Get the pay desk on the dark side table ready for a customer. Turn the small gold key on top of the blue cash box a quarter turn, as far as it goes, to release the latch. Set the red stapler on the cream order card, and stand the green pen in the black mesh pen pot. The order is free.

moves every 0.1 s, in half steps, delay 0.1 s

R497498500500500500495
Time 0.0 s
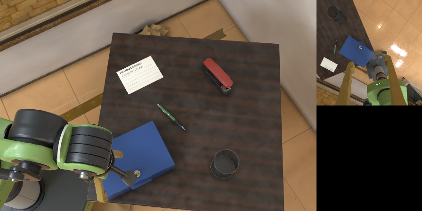C569 R465730293500600501470500405096e329620314

R499504504500496500500
R503514507500492500485
R506530512498484499500
R510544517498476499477
R514556522500470500500
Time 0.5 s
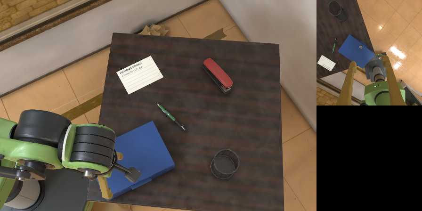C569 R466736296500600500482500402075e333620313

R515562523500466500481
R514566525500466500500
R514566525500466500479
R516566526500464500500
R516566526500464500481
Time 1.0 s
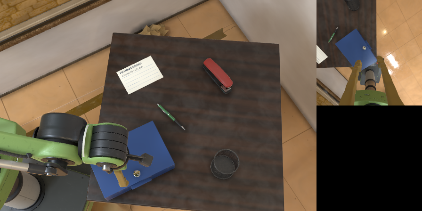C569 R471755302500600499514499401043e348620312

R514572525501466498500
R517582524501466498486
R514584522500470500500
R510582517502478501500
R503570510502486501500
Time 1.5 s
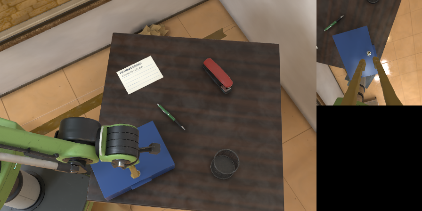C569 R475777308500600500541500409024e368623312

R499550504
R499524502
R499506502
hold
hold
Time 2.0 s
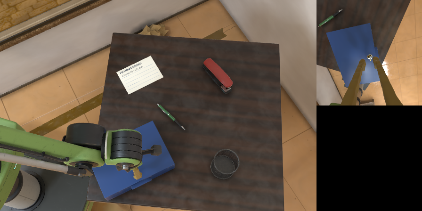C569 R475784308500600500544500410024e375625312

hold
hold
hold
R497496500
hold
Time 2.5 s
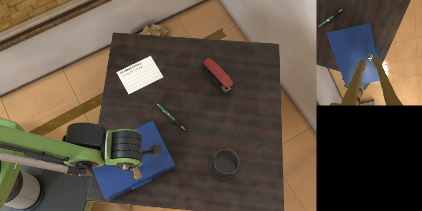C569 R475784308500600500543500410024e375625312

hold
hold
R499506502
R500516500498500499500
R501530498
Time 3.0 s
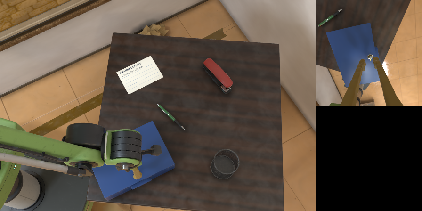C569 R475786308500600500543500410024e377625312

R500536500
R500532500
R497522500
hold
hold
